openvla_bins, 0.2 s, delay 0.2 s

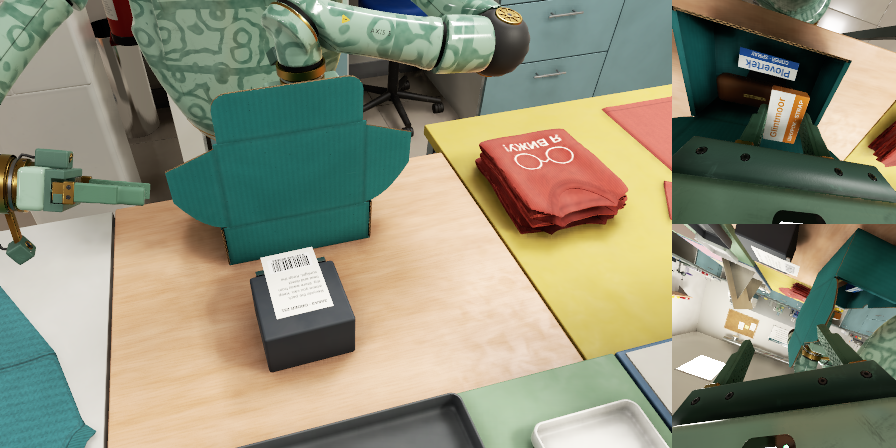R -246 -38 697, 96 6 26, -25 -12 96, 89. L -40 -109 879, 6 77 64, 96 -22 17, 43. Base. Camera 656, -2 -73 -68

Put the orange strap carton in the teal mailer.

128 128 128 128 128 128 206 125 136 134 129 130 128 77 128 128 128
